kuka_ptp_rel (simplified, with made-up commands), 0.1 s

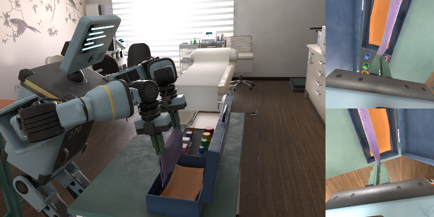R joints 142 41 -101 96 -82 87 -35, 563 -222 225, 19 -1 -98, 98 -1 19, 6. L joints 138 8 -95 77 -81 88 -22, 565 -8 225, 19 0 -98, -98 1 -19, 4. Torso joints 375. Base. Camera 840 -1014 654, -29 90 -32, 95 29 -7

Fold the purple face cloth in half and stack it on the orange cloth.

R: PTP_REL {A1 -0.82, A2 -0.91, A3 -0.03, A4 -1.94, A5 -0.91, A6 -0.85, A7 -0.91}
R: GRIP(7.4)
L: PTP_REL {A1 -0.57, A2 -0.70, A3 -0.37, A4 -2.34, A5 -0.83, A6 -0.60, A7 -1.60}
L: GRIP(3.3)
